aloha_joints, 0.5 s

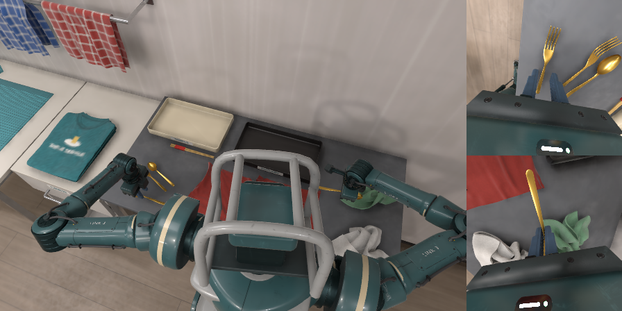R joints 100 50 -114 114 -102 68 -25, 452 -211 107, 19 -1 -98, 98 3 19, 5. L joints 92 113 -113 116 80 -71 95, 232 515 54, 1 -1 -100, 100 1 1, 25. Torso joints 448. Base. Camera -157 -29 1122, 52 21 -83, 33 -94 -3
[1.612, 1.971, -1.977, 2.024, 1.398, -1.241, 1.665, 0.22, 1.738, 0.873, -1.982, 1.983, -1.774, 1.189, -0.445, 0.05, 0.448, 0.000, 0.000, 0.000]

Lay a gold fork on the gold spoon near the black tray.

[1.594, 1.941, -2.033, 1.994, 1.380, -1.168, 1.692, 0.22, 1.739, 0.873, -1.982, 1.983, -1.774, 1.189, -0.445, 0.04, 0.448, 0.000, 0.000, 0.000]
